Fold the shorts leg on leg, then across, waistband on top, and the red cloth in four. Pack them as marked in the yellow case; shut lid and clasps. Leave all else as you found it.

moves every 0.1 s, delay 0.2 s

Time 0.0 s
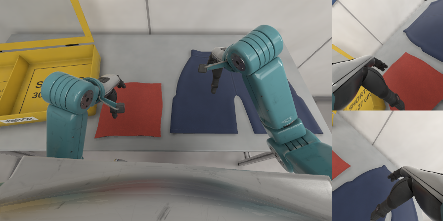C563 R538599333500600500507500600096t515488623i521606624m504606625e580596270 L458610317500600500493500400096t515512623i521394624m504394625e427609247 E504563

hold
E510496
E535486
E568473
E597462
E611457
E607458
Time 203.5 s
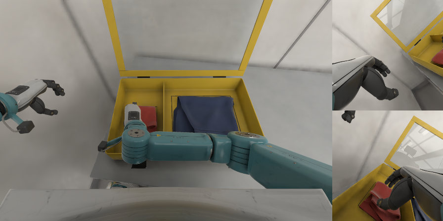C558 R466629319480595525499474597045t515517624i521577625m504577625e550596278 L409601322502596526492527404050t515486624i521421625m504421626e363532235 E500558

R504516503496502495500t500499500i500499500e497491510
R504516504497501497500t500499500i500501500e498494506
R503516503i500501500
R503515503
R502513502500500499500
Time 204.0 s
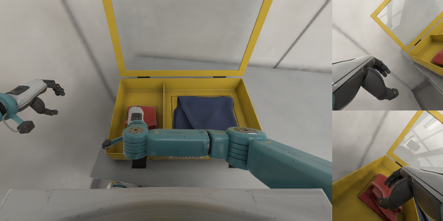C558 R469638321486597520499479598044t515517624i521576625m504576625e549594280 L409601322502596527492527404050t515486624i521421625m504421626e363532235 E500558

R501510502
R500507501500500500500
hold
hold
hold
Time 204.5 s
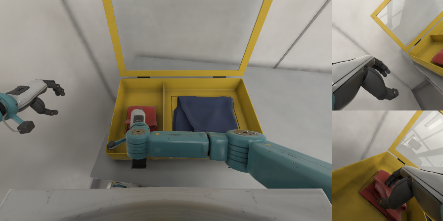C558 R469642321486597520499479598044t515517624i521576625m504576625e549595279 L409601322502596526492527404050t515486624i521421625m504421626e363532235 E500558

R499500501
R498501502
R496501503
R495501504t500503500i500497500m500497500
R496501505501500500500t500504500m500499500
R497501507502500501500t501515498i500491499m500495499
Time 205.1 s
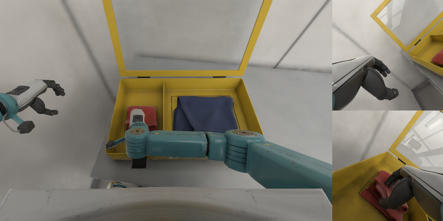C558 R468642323486597520499479598043t515518624i521575625m504576625e547595279 L409601322502596526492527404050t515486624i521421625m504421626e363532235 E500558

R498501508504500501500t502527493i499483496m500491498
R499501508504500500500t503533489i499478494m500487497
R499500506505500500500t502525490i499482494m500488497
R500500504505500500500t502517493i500486495m500491498
R500500502504500500500t502517493i500485495m500493499
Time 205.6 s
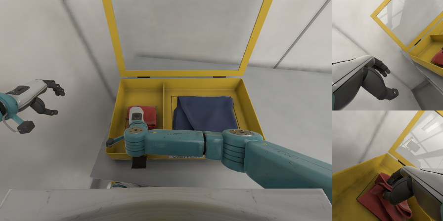C558 R467643327486595527499473596005t516542619i520560623m504563623e546595279 L409601322502596526492527404050t515486624i521421625m504421626e363532235 E500558

R500500500t502518492i500483494m500493498
R500500498501500500500t502519491i499482493m501492497
R500500498t502520491i499481493m501491497
Ri499480492
R500500499t503521490m500491497
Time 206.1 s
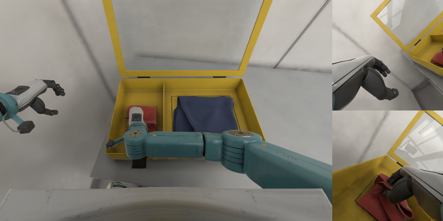C558 R467643327486594530499469595002t516543620i520560624m505560624e546595279 L409601322502596526492527404050t515486624i521421625m504421626e363532235 E500558

Rt503522489i500479491m500491496
hold
Ri503479492m500491496
Rt504523489
hold
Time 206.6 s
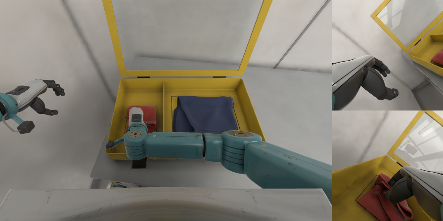C558 R467643326486594530499469595002t515542621i517559624m504559624e546595279 L409601322502596526492527404050t515486624i521421625m504421626e363532235 E500558

Rt502524488i499479490m501490496
Ri498478490
Rt502525488
R500498500e500498503
R500496500501500500500e500498504
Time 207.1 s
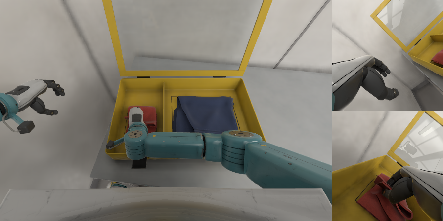C558 R467643326486594530499469595001t517542621i520559625m504557624e546595279 L409601322502596527492527404050t515486624i521421625m504421626e363532235 E500558

R500494500502500500500t502525487i499477490m500490495
R500493499502500500500
R500491499503500500500
R500491498503500500500t500526487m501490496
R500492496503500500500
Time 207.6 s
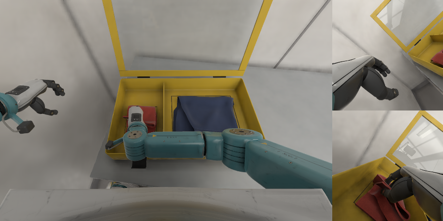C558 R467639326486593533499466594000t521542622i526558625m503556624e547594280 L409601322502596526492527404050t515486624i521421625m504421626e363532235 E500558

R499492495504500500500
R499493493504500500500t499527486m501491496
R499494493503500500500i493477490
R500496494502500500500
R500498496502500500500
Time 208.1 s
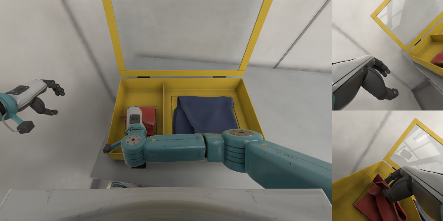C558 R466635324486591539499460592000t521542622i526558626m504555624e547595279 L409601322502596527492527404050t515486624i521421625m504421626e363532235 E500558

R500499498t500528486i495476489m501490495
hold
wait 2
R500502499499500500500t500528485
R500504497
R500506495498500500500
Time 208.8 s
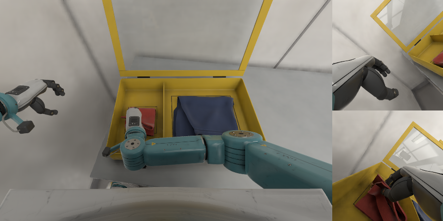C558 R466634323486590540499459591000t520542623i524559626m504555624e547595279 L409601322502596526492527404050t515486624i521421625m504421626e363532235 E500558

R500506494498500500500
R501505493498500500500t499521491i496481492m500493497
R501504491498500500500t496505498i497492497m500499499
R501503490t496488501i498505499m500509500
R501502490t496493501i500500499m500504500
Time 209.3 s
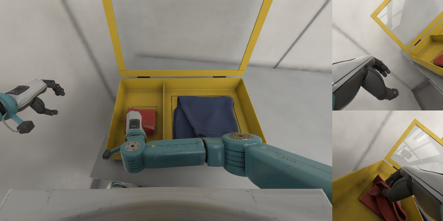C558 R467637319486592537499463593001t519542623i521559626m504555625e547597277 L409601322502596526492527404050t515486624i521421625m504421626e363532235 E500558

R500501490t496488502i500505500m500508501e501506492
R500500490499500500500t498494501i500503500m500504501e500507490
R500497490497500500500t500491500i500508500m500508500
R501493490495500500500t501499500i500501500m500501500
R501491492495500500500t501495500i500505500m500505500
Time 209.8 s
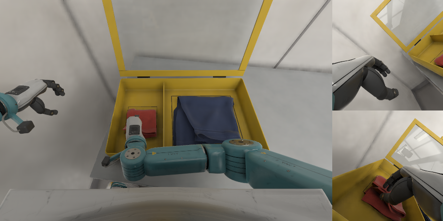C558 R467638314486592536499464593020t514529625i521564625m504564625e547599273 L409601322502596526492527404050t515486624i521421625m504421626e363531235 E500558

R501490496496500500500t500498500i500502500m500502500
R502490499496500500500t500493500i500508500m500507500
R502489500496500500500t500498500i500502500m500501500
R502489501497500500500t500494500i500506500m500506500
R501488502497500500500t500498500i500501500m500502500
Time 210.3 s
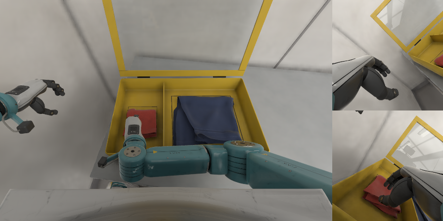C558 R467632311485595527499472596034t515522625i521572625m504572625e548599274 L409601322502596527492527404050t515486624i521421625m504421626e363531235 E500558

R501487503497500500500t500494500i500506500m500506500
R501486504497500500500t500498500i500502500m500501500
R502487504497500500500t500496500i500504500m500503500e499493510
R501489504m500502500e499491512
R501492504498500499500e499491511
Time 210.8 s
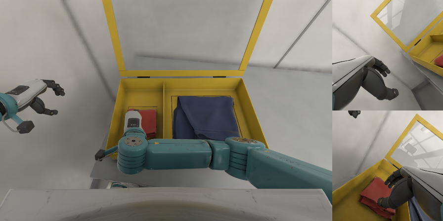C558 R468626312485596522499477597043t515518624i521576625m504576625e548597277 L409601322502596527492527404050t515486624i521421625m504421626e363532235 E500558

R501494503e499492509
R500496502e500495506
hold
R500500500
hold
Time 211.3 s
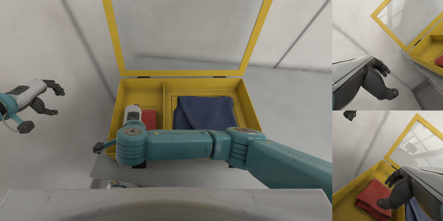C558 R468623313486597520499480598047t515516624i521578625m504578625e548594281 L409601322502596527492527404050t515486624i521421625m504421626e363532235 E500558

hold
R500502503499501500500e500497503
R501504506498501499500t500499500i500501500m500501500e500494507
R501507510496500499500e501491511
R501511513495500498500t500498500i500502500m500502500e501489512
R502514515494500497500i500501500m500501500e499490510
R501516514493500497500i500501500m500501500e498491509
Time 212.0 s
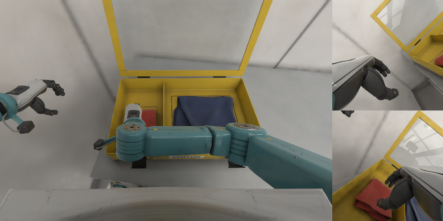C558 R469626317488598515499484599049t515515624i521579625m504579625e548591285 L409601322502596526492527404050t515486624i521421625m504421626e362532235 E500558

R501517513493501497500e497494506
R501517512494501497500e495497502
R500519510494500498500e495499499
R499520508495500498500e495500498
R500519505497500499500
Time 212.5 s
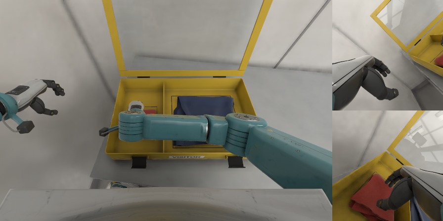C558 R470635323493600503500497600051t515514624i521580625m504580625e546588287 L409601322502596527492527404050t515486624i521421625m504421626e363532235 E500558

R500517502
R500513501499500500500
R500509501
hold
hold
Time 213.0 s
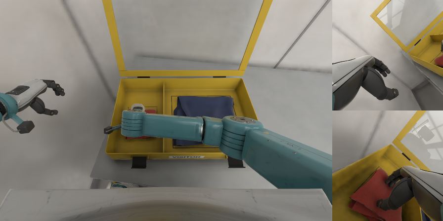C558 R470643325495600500500500600051t515514624i521580625m504580625e545589285 L409601322502596526492527404050t515486624i521421625m504421626e362532235 E500558

Rt501500500m500501500
Ri500501500
hold
R500502500
R500502501m501501501
R500502502t501499500
R500502503m501502501
R500502504
R500502505500499500500m500503501
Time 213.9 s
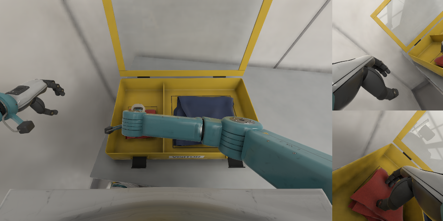C558 R470643326494600500500500600052t515512624i521580625m505579625e544589286 L409601322502596527492527404050t515486624i521421625m504421626e362532235 E500558

R500502505t500501500
R500502505i500502500m500504501
R500502505t500502500m500505501
Rm500506501
Rm499507501
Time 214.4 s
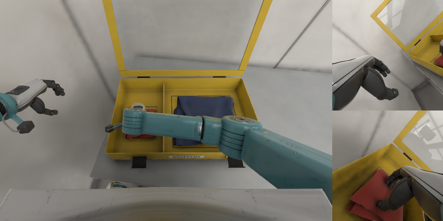C558 R469644327494600500499500600052t515512624i521579625m504578625e544588286 L409601322502596527492527404050t515486624i521421625m504421626e362532235 E500558

Rt500503500i500503501
Rm499507501
Ri500503500m500507501
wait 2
R501501502t500503500i500503500m500506501
R501496501500500499500
R501489501m500506501e501495505
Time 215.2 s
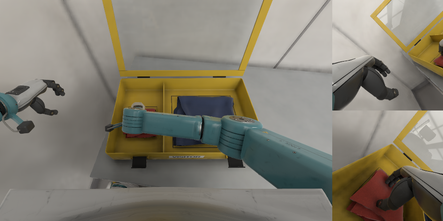C558 R469643327494600500499500600052t515514625i521581625m504581625e544588286 L409601322502596527492527404050t515486624i521421625m504421626e362532235 E500558

R501479500503500501500e505488512
R501470499505500502500t500499500i500499500m500501500e508486515
R501463499506500503500t500498500i500498500m500496500e509488513
R503460499507500504500m500495499e510490510
R508458500508500504500
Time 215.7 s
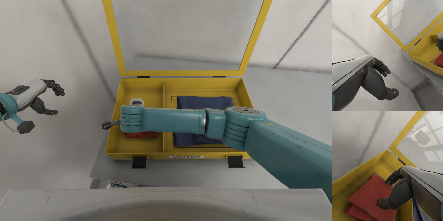C558 R470631327492600506499494600054t515515625i521582625m504585626e547583291 L409601322502596526492527404050t515486624i521421625m504421626e363531235 E500558

R513459502508500504500i500499500
R518461503508500504500m500499500
R521461504508500504500e524489509
R523462505508500504500e525487509
R523462506508500504500
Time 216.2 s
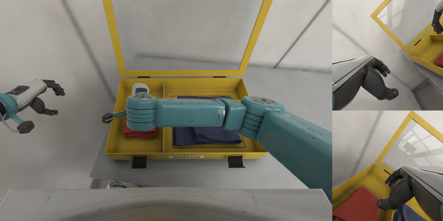C558 R478607329484596523500477597052t515514625i521580625m504580625e558579295 L409601322502596527492527404050t515486624i521421625m504421626e363532235 E500558

R521462507507500503500
R519463508505499503500t500499500i500501500m500501500
R519463510504499503500e520484507
R519462512503499503500t500498500e520481507
R519462514503499503500t500499500m500501500e519481506
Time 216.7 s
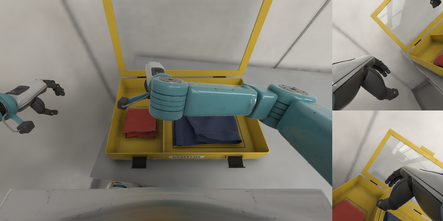C558 R489586333477592533501467594053t515513624i521581625m504581625e570572299 L409601322502596526492527404050t515486624i521421625m504421626e363531235 E500558

R518462515503499503500t500499500i500501500m500501500e519482504
R519463517503499503500t500499500e519482503
R519463518503499503500i500501500m500501500
R519465520502499503500t500499500i500501500
R518466521503499503500t500499500i500501500m500501500
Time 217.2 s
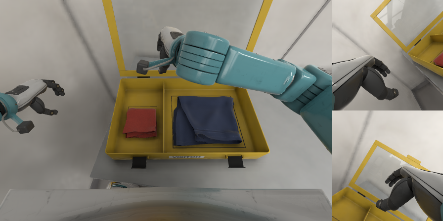C558 R499566342471588537501462592056t515512624i521582625m504582625e580562301 L409601322502596526492527404050t515486624i521421625m504421626e363531235 E500558

R517467522503499503500t500499500i500501500
R517469523503499503500t500498500i500501500m500501500
R516470525502499502500i500501500m500501500e511482500
R515472526i500501500m500502500e509481501
R515472528i500501500m500501500
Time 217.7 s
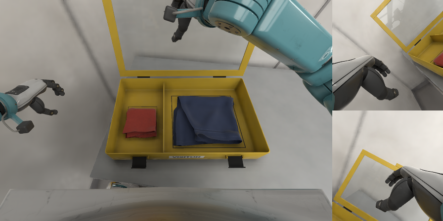C558 R507551353467586539501458591058t515510625i521583625m504583625e587554300 L409601322502596527492527404050t515486624i521421625m504421626e362531235 E500558

R515474530t500499500i500502500m500501500
R514475533501500500500i500501500
R514476534t500499500i500501500m500501500
R512479532
R511483529
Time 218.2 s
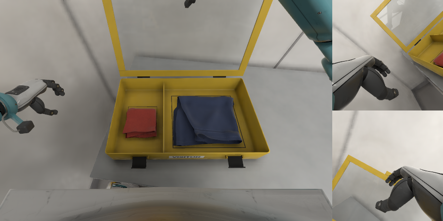C558 R515537370467586540500458591061t515509625i521585625m504585625e588545302 L409601322502596527492527404050t515486624i521421625m504421626e363531235 E500558

R508488523
R506492516
R503496508
R501498502
hold
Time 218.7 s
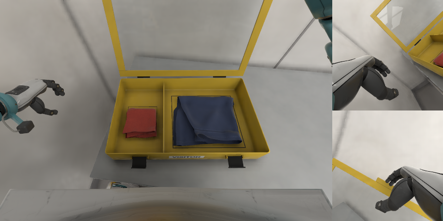C558 R519531380467586540500458591061t515509625i521585625m504585625e585541303 L409601322502596526492527404050t515486624i521421625m504421626e363531235 E500558

hold
R499500504
R498501509
R497500515
R497500519500500501500
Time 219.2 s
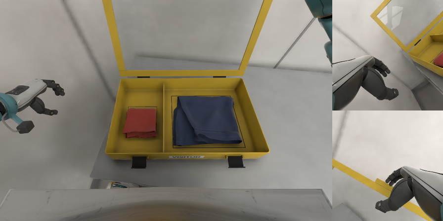C558 R518531383467585540501458591061t515509625i521585625m504585625e584540304 L409601322502596527492527404050t515486624i521421625m504421626e363531235 E500558

R497501523t501505500i500497500m500498500
R498501525t500502500i500498500e487492504
R498502527t501505500i500496500
R499504526t501514498i500491499m500495499
R500509522t500504500i500496500m500495500
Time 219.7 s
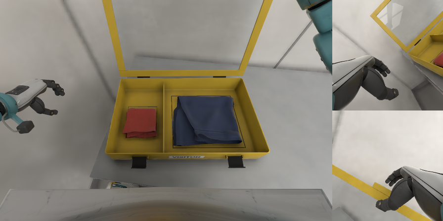C558 R517532394466585540501458591056t515512625i521583625m504583625e577537306 L409601322502596527492527404050t515486624i521421625m504421626e363531235 E500558

R500513516t500503500i500495500m500493500
R500517508t499502501i500496501m500496501
R501518502t500503500i500495500m500494500
R501516499t500504500i500495500
R501512499t500504500i500495500m500495500
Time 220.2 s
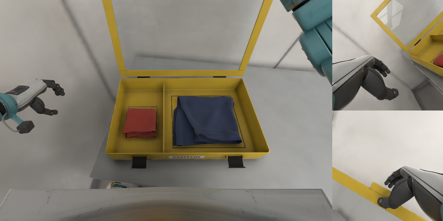C558 R517539401466585540501458591039t515520625i521574626m504575625e573539307 L409601322502596526492527404050t515486624i521421625m504421626e363531235 E500558

R501507499t500504500m500496500
Rt500504499i500496499m500499500
R500500500t501513497i500491498m500496499
Rt500502500i500498500m500499500
Rt500506499i500496499m500497499
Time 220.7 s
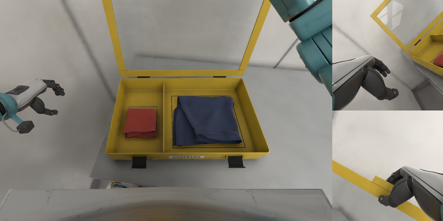C558 R518542401466585540501458591025t516528623i521566625m504570625e574542307 L409601322502596527492527404050t515486624i521421625m504421626e363531235 E500558

Rt499494502i500505501m500500501
R500500499t499495501
R500500498
R500500496
R500499493
R500498491
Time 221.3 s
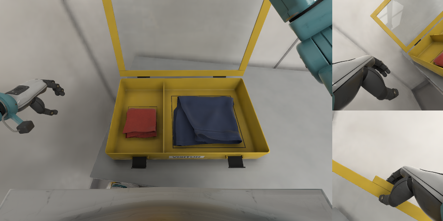C558 R518542400466585540501458591028t515526624i521568625m504569626e575542306 L409601322502596526492527404050t515486624i521421625m504421626e363531235 E500558

R500499490
R500499490
R500499490i500499500
R500499492
R500499495
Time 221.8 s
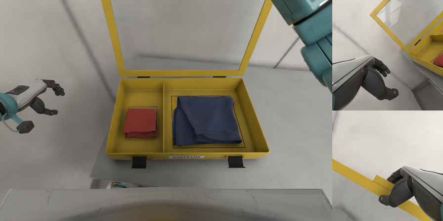C558 R517541395466585540501458591029t515525624i521569626m504569626e578544305 L409601322502596526492527404050t515486624i521421625m504421626e363531235 E500558

R500500497i500498500
hold
hold
hold
Ri500499499
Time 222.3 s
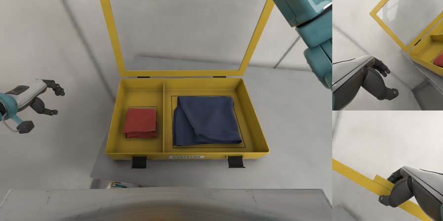C558 R518541394466585540501458591028t515525624i521568625m504569626e579544305 L409601322502596526492527404050t515486624i521421625m504421626e363531235 E500558

B498500500
B497500500
R500499499 B495500500
B494500500
B493500500
B492500500
B490500500
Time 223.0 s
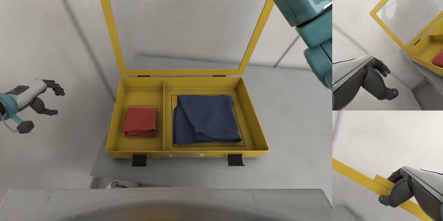C558 R517541394466585540501458591028t515525624i521568625m504569626e579544305 L409601322502596526492527404050t515486624i521421625m504421626e363531235 E500558

Ri500499501 B490500500
B490500501
B490500501
B491500500
B491500500
